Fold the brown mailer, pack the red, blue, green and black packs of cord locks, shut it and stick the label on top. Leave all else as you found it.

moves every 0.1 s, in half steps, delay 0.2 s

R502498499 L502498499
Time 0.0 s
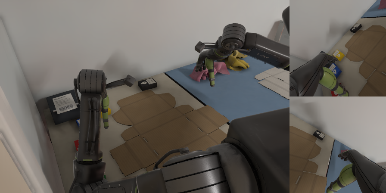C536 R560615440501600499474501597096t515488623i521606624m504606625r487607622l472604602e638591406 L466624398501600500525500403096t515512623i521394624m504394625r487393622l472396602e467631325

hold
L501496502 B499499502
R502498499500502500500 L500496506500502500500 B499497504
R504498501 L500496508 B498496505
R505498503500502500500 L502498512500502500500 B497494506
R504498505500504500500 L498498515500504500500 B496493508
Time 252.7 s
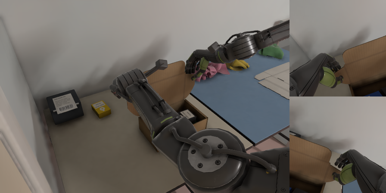C536 R545611436459591505461478590022t515528624i521565625m504565625r488566622l472568610e648548420 L492611407517591537556522420022t515471624i521434626m504435626r488434621l473432609e529567299

R502498493484534496500t500503500i500498500m500499500 L503494495489466491500t500494498i500503499m500502499r500503500
R503498495484534496500t501508498i500495499m500498500r500497500l500496500 L505496494488466489500t501489497i500506499m500504499r500504500l500504500
R502498493484534496500t501500500i500499500 L506496494491466486500t502483494i499510497m500506498r500503499
R501498491485534500500t501507498i500496499m500497499r500496499l500495500 L508498493493466485500t501487496i499508498m500505499l500504500
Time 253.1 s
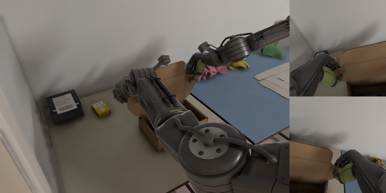C536 R545613436462593505480487597014t515532624i521561625m504561625r488562622l472564610e641549418 L493613407515593534572513432013t515466624i521438625m504438625r487438622l472437609e528564300

R503498489484534503500t501513496i499493498m500496499r500497499 L508498493493464485500t502486494i500506497m501504498r500504499
R502498487484534503500t501517494i499491497m500495498r500496499 L510498491495464485500i500503498r501504499
R503498489484534503500t502517493i499493497e471502486 L510498491495466485500t502486494i500504498m500505498l500502500
R503498489484534503500t502515494e475502487 L510498493495466485500i500505499
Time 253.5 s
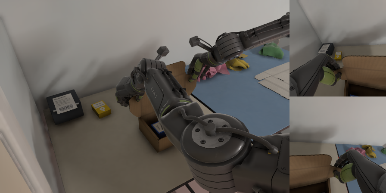C536 R545613434464593503505499600005t515537623i521556624m504559624r487561622l472559610e636550415 L494613406516593532588502452000t515459622i520446623m504442624r487438622l472441609e529562303

R503498489485536507500t502515494i500495499m500496499r501495498l500498500e475506487 L510498491497464484500t502487495
R504500486488536508500e479508488 L512500490499464484500
R504500484488534510500t502516494i500495498m500495499 L514500490502466485500t502485494i499505498r500503499l500501500
R500500481491532511500i500494498r500497499l500498500 L515502489506468486500m501505499
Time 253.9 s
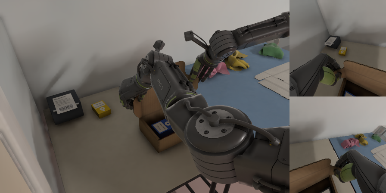C536 R545613432462592502530510595000t515540622i520553623m504557624r487561622l472557610e631551413 L496613404518592534597490476000t515459622i521446623m504442624r488438622l472443609e531561306

R499502482495526512500t503517494 L518502490509474489500i500506498
R496502480499520511500t503517493m501495498 L520502492508480493500
R492502480503512510500t503517493i500492497m501494498l500499500 L522504497508488500500m500506498l500501500
R487504479507506508500t502517493 L525504501509494501500
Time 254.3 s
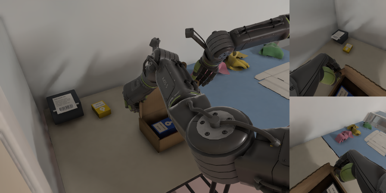C536 R546613429456590506550519584000t515540623i521552624m504557624r488560621l472555610e629553411 L498613403518589541598481498000t516458622i520445623m504442624r488440621l472444609e531562306

R487504477507502508500i499490496 L528504502511498501500i499509496e495508489
R484504476507502508500 L528506502511498503500
R484506476511502507500 L530508501512498505500i499512496m500503499
R487510473513500509500m500498499r500499500 L531510499514500504500i499511496
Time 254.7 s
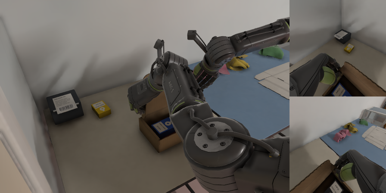C536 R545614426452586513556519581000t517542623i521555625m504555624r488558621l473554610e627554410 L501613402514587548598482505000t517457622i521442624m504444624r488441621l472445609e530565303

R493516469519498513500 L531516493521502508500
R498522465524496518500t498515493m500499500e501542489 L532522488527504513500t498488495i500512496
R500528465529494518500t499516493i500487495m500497499r500499500e506562486 L533528484530506516500
R500532465531494520500e510578478 L533532484532506517500
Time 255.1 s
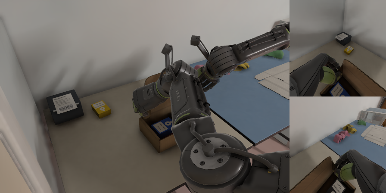C536 R544615423447581525558514580000t518542623i520558625m504554623r488557621l473554610e626557409 L504614400507581558599487507000t518456622i520440625m504444624r488441621l472445609e528569297

R501534464533494519500e515592468 L531534484534506517500
R501532464533494519500e521600460 L529534487534506517500t497488495
R503534468531494520500e524598455 L529534487532508517500
R506532471533494519500e528594449 L529534487533508519500e542574460
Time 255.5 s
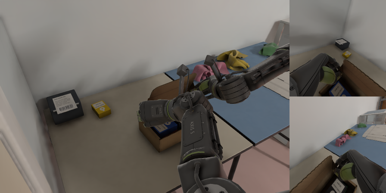C536 R546619418437566542557501582000t519543622i521559625m504554624r488557621l473554610e628572405 L507618395497566575600499506000t518456622i521440625m504444624r488441621l472445609e528579285

R507532475535492519500e532588442 L525534486534508521500t496489494i499513496e560586463
R509532476534492517500e537584436 L519534486532508522500e568582469
R512530484529492514500e538574440 L512532486527508519500i499514495e562566479
R514526490526492509500e538560446 L506528486520508517500t496490495i500511496m501502499e556552485
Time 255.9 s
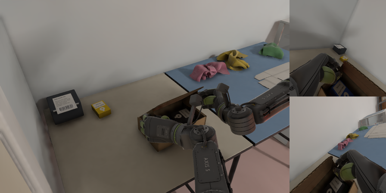C536 R549625414430545555557489581000t519543622i521559625m504554624r488557621l473554610e635592395 L509624391490544589599511506000t518456622i521440625m504444624r488441621l472445609e536593275

R512516492516494505500e529538464 L503520489512506511500t496493497i500509497m501500500e546536492
R509506495509496501500i499488496r500499500e516518483 L501512491t495494497i500507498m500498501e532524496
Lt495495498i500506499m499500500r500499500
Rt500518492i499490497m500499500 L501506496499500502500t495495498i500505499
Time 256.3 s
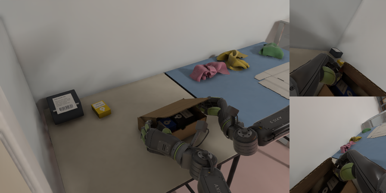C536 R551629412425529559556479580000t519542623i522557625m504553624r488556621l473554610e642604384 L510629389489528595598521505000t517459623i521443624m505445624r488441621l472445609e547604272

Lt495495498i500504499
Lt495495498i500503499m500499500r500499501
R502500501 L502498499500500500500t495496499
hold
